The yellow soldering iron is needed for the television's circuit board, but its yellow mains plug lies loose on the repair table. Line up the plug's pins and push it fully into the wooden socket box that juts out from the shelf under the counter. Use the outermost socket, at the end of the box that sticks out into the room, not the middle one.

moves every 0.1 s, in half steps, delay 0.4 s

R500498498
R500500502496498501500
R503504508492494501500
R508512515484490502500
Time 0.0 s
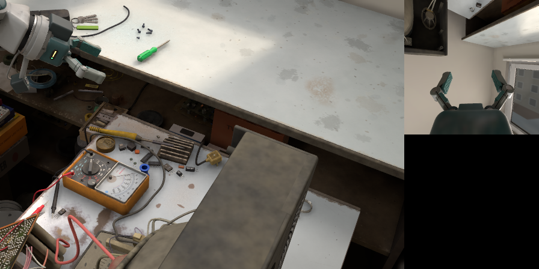C544 R475642423585550515478507597070

R515520520474486503500
R518524526468482504500
R518526528466480504500
R518526530466480504500
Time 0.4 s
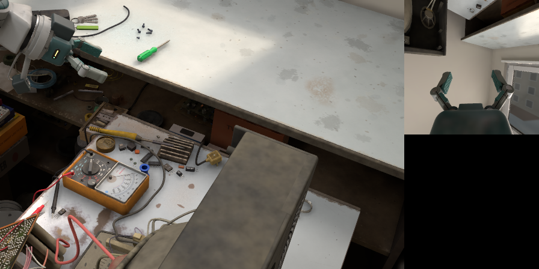C544 R476643425584552516474514596070

R520528530466480504500
R520528528464480505500
R520528528464480505500
R518528528466480502500
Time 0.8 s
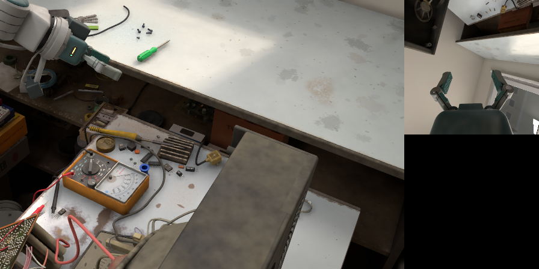C544 R480650431580558514460535585070

R518530528466478502500
R518532526466478502500
R520532526466478502496
R519532524466478502500
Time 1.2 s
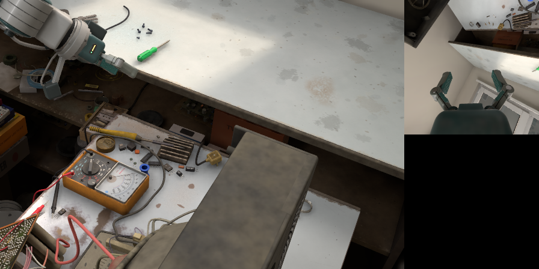C544 R484656437577563509448554566070

R519532524468478502493
R519532522468476500500
R519532522468474500497
R519534520468474500500
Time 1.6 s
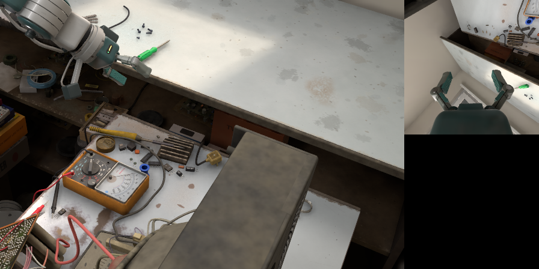C544 R488664443574567505437567540066

R519534520467476498496
R518534518469474498500
R518534516470474500496
R518532514472474500500
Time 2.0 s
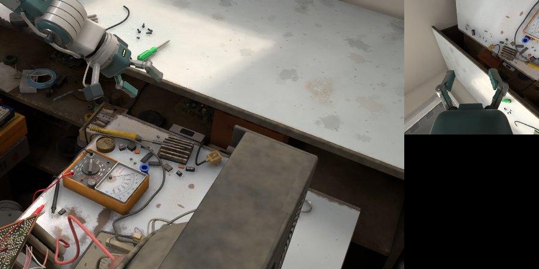C544 R493672448574568503432573510060

R518530512476476499500
R515528510478476499496
R515532510478472499500
R517536510477470497497
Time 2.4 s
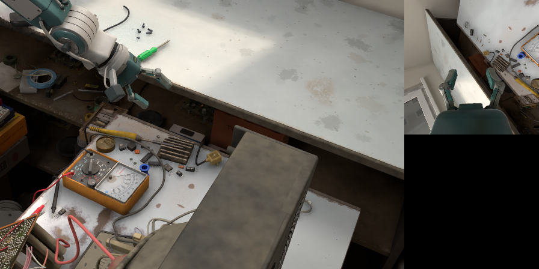C544 R497680452574568502434573480053

R517538510475468497500
R517536508476466499497
R517536508476466499500
R519536506476468499497
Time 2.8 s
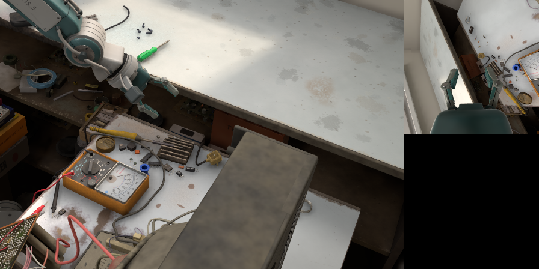C544 R501687454574567505441568456047

R519536506478468499500
R519536504478466499500
R519536504478464499500
R519536504478466499500
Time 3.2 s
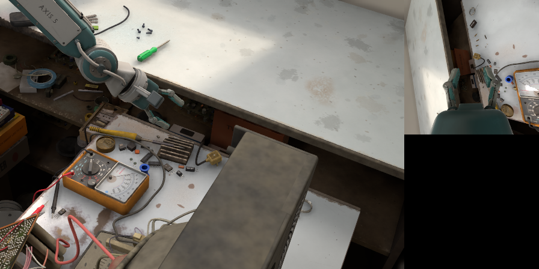C544 R505696456573568511456558431042

R519534506478466499500
R519534506478466499497
R521532505480466499500
R521534507480466499500
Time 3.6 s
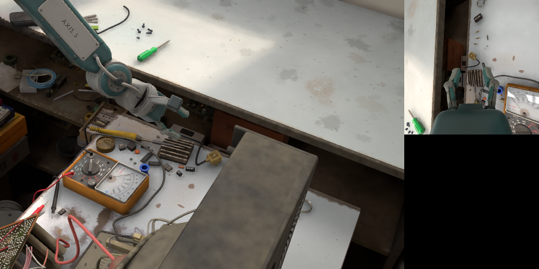C544 R510705458569570518477545414041

R521534509478466499500
R521532509478466499500
R522530511478466499500
R522530513478466499500
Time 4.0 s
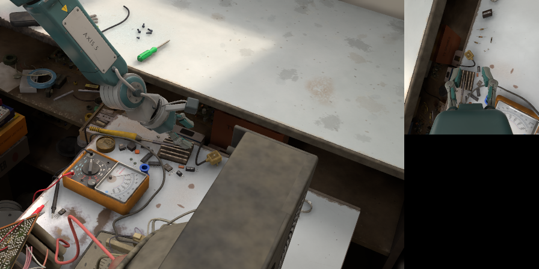C544 R515713459565573524501530405038

R522528515480466499500
R522526515482470498500
R518520514484476498500
R514514512488480498500
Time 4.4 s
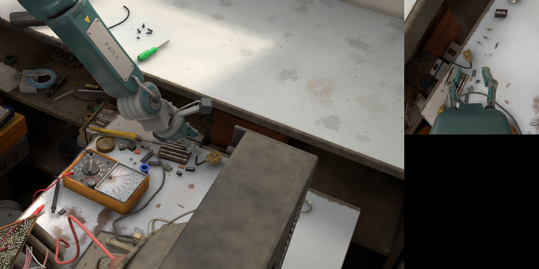C544 R520720462558576527526514405038

R509508509492486497500
R507504505496492499500
R502502502498496500500
hold
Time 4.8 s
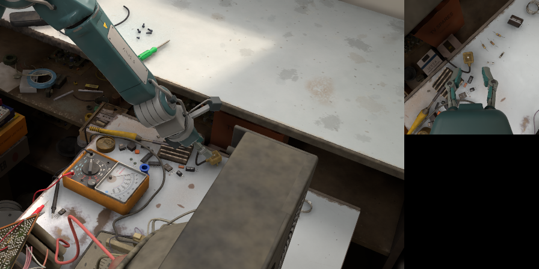C544 R524726465554579529545502411038

hold
hold
hold
R498494498
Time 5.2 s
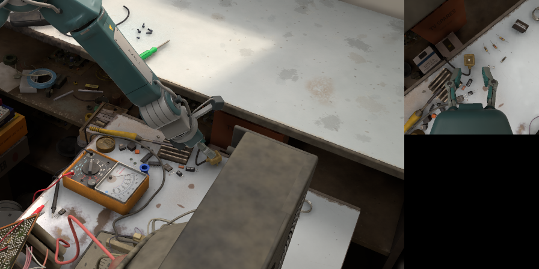C544 R525727466553580529548500412038

R496492497
hold
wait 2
R501508504
R503518510
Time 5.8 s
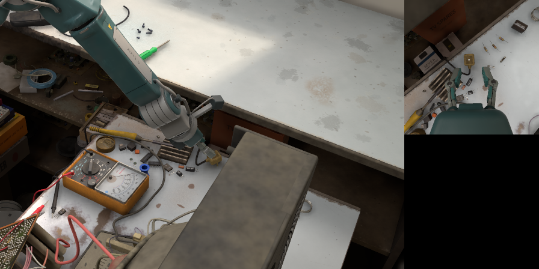C544 R525726466553579529548500412038

R508526513
R510530513
R514530512500500502500
R516526512
R513520508
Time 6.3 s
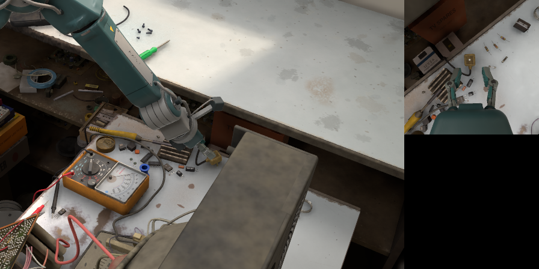C544 R525729467553580529548500412038

R511516505
R508510503
R504506501
hold
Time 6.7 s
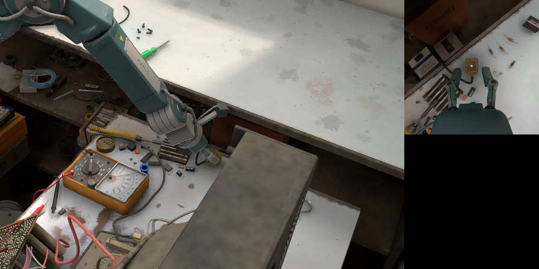C544 R528735470552580529548501412038

hold
hold
R498496500500500500480
hold
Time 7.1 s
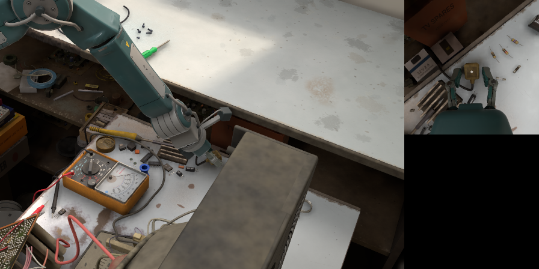C544 R530739471552580529548501412038

hold
hold
R497492496
R493484493
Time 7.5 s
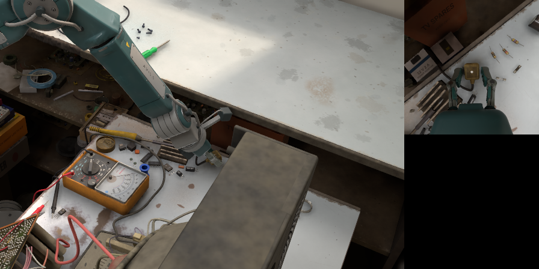C544 R530738471552580529548501412026

R487474490502500498490
R482466488
R480464486500500500500
R482466486
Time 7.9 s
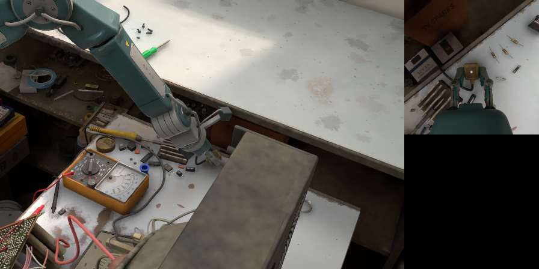C544 R530737471552580529548501412026

R487476490
hold
hold
hold
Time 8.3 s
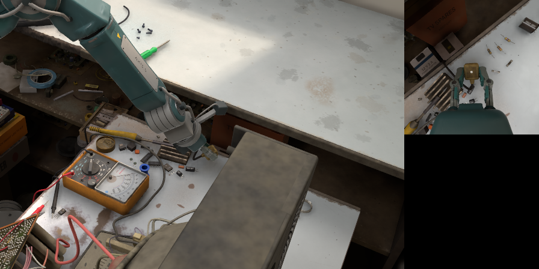C544 R526731468553580530548501412026

R484490502500498500500
R469482508502494500500
R450472517502490502500
R434468523502486502500
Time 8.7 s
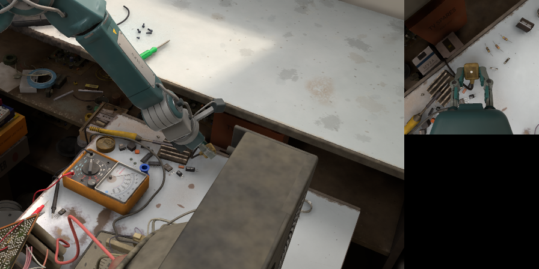C544 R526730468553580530548501412026

R423466530502484502500
R420470537504484501500
R417474541503484504500
R415480542501484504500
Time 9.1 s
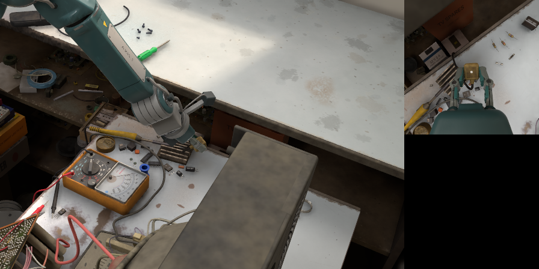C544 R516725471550580534554502416026

R413486544501484504500
R413490544501486504500
R415492542501486504500
R415492542501484506500
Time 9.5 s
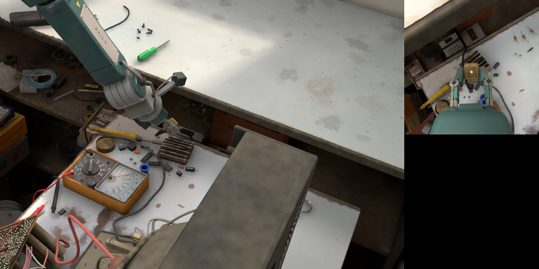C544 R499719479545580540563504423026

R413494542499484506500
R413498542499484506500
R415504542499484506500
R417512541497482506500
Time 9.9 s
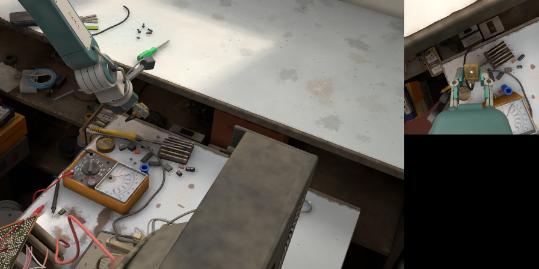C544 R480718488538581545571506430026

R421524541497482506500
R427540540497482506500
R438556538495482505500
R452570537495484505500
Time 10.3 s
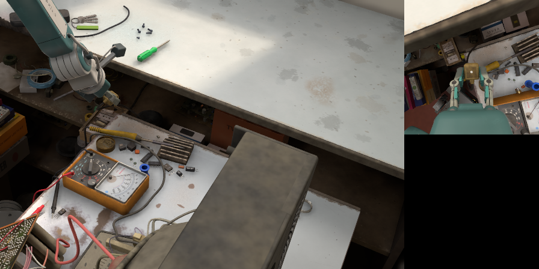C544 R462719497529584547578508438026

R467576537494486503500
R477576539492486501500
R490576544492488497500
R500576544491488495500
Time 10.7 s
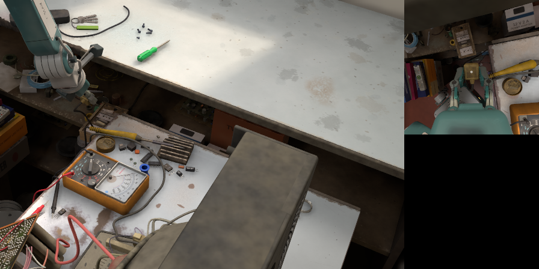C544 R449731505520586547585509449026

R509568537492490497500
R514556530494492497500
R517542524494492497500
R517532520496494497500
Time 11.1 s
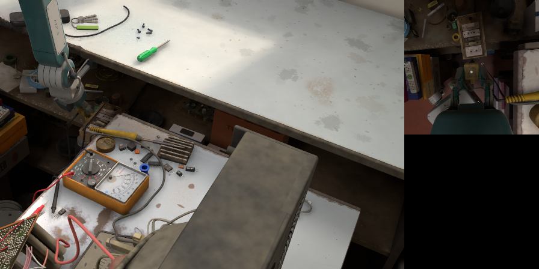C544 R446749515516589543590504457026

R512520513498496498500
R507512507498496498500
R504504501
hold
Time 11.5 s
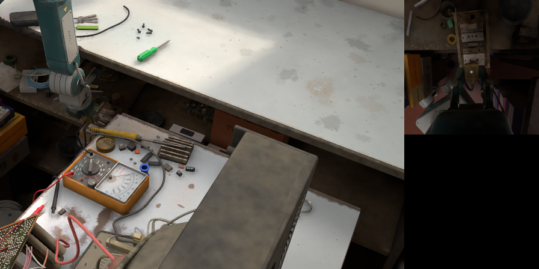C544 R450759521516591539592501462026

hold
hold
hold
hold
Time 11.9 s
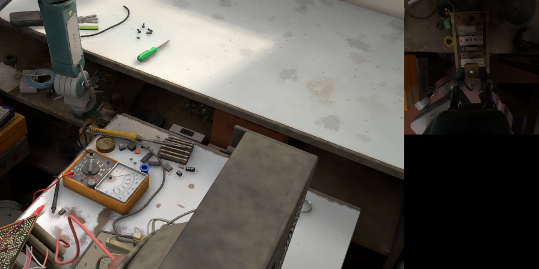C544 R451762522516591539593500463026

R500498500
R500502502500500502500
R502506502
R502506502500498502500
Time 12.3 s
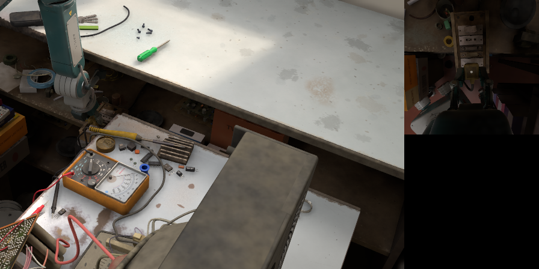C544 R451762522516591539593500463026

R502504502
R500506500500498502500
R500506498
R500506500
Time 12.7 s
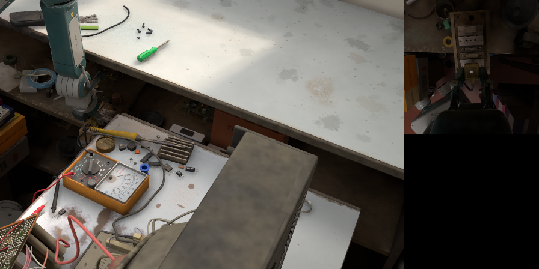C544 R451763523514591539593501464026

R500504500
R498504500
R498504498
R498506498
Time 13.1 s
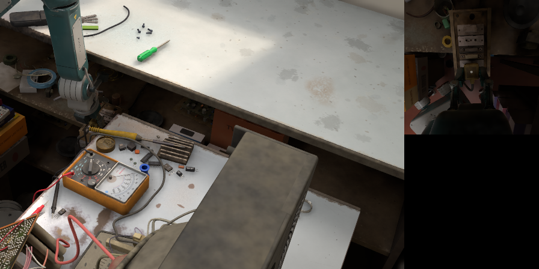C544 R452765523513591539594502465026

R500508498
R500510498
R500508498
R498508500
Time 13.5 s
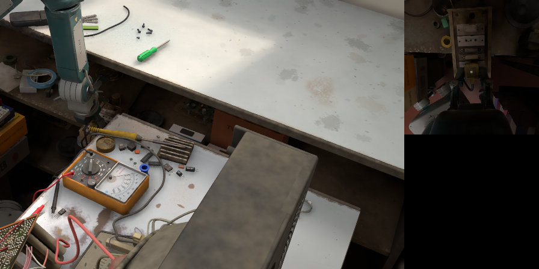C544 R452767523513591539594502465026

R498506500
R500506498
R500506498
R500508500
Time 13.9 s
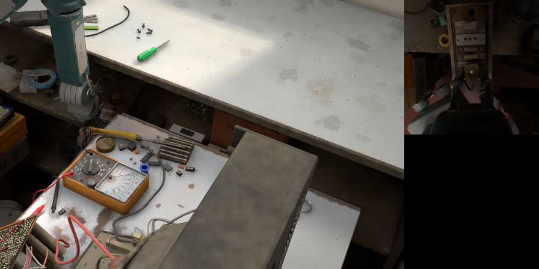C544 R452769523513591539594502465026

hold
hold
R500506500
R500500500
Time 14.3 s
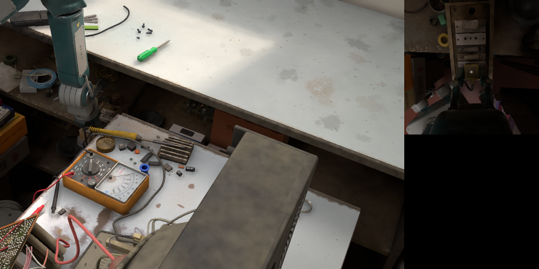C544 R451770523513591539594502465026

R500496500
R500494500
R500492500
hold
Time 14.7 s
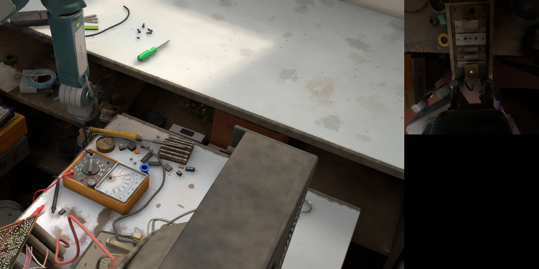C544 R451770523513591539594502465026

hold
R498496498
hold
hold
hold
R500496498500500500514
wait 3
R498496498
